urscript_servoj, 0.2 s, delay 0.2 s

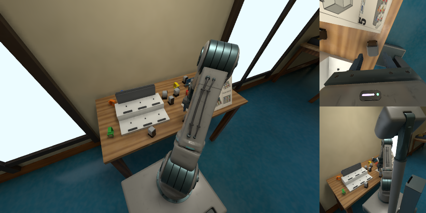R joints 54 35 9 114 -10 32 33, 377 -333 115, -1 0 -100, -94 -34 1, 59. Torso joints 596. Base. Camera -7 113 786, 59 -32 -74, -47 -88 0
servoj([0.9363, 0.6101, 0.1590, 1.9895, -0.1778, 0.5635, 0.5751])
rq_move(119)
set_torso([0.596])
set_base([0.000, 0.000, 0.0000])

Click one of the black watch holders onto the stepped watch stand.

servoj([0.9211, 0.7025, 0.1313, 1.9827, -0.1914, 0.4682, 0.5800])
